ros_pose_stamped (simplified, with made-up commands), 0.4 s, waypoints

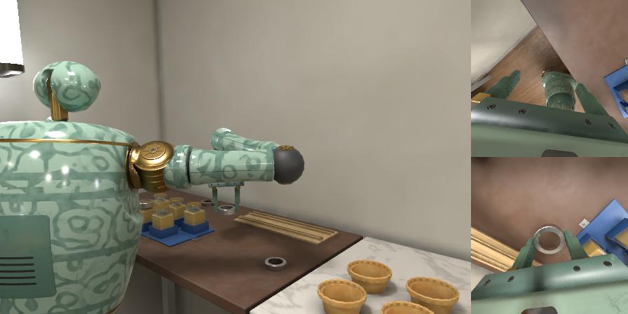R 336 -386 110, -1 -1 -100, -17 99 -1, 56. L 481 236 153, 0 -1 -100, 0 -100 1, 110. Base. Camera -772 -491 435, 99 7 -14, 6 -100 -2
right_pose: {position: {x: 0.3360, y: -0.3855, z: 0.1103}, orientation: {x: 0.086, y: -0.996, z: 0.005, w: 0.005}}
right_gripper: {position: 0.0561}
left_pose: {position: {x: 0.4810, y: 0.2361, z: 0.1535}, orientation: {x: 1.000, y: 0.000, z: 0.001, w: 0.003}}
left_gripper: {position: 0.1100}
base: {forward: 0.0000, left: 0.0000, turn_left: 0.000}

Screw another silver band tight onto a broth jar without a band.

right_pose: {position: {x: 0.3903, y: -0.3076, z: 0.1365}, orientation: {x: 0.449, y: -0.893, z: 0.002, w: 0.001}}
right_gripper: {position: 0.0459}
left_pose: {position: {x: 0.4810, y: 0.2363, z: 0.1531}, orientation: {x: 1.000, y: 0.000, z: 0.001, w: 0.003}}
base: {forward: 0.0000, left: -0.0001, turn_left: 0.000}
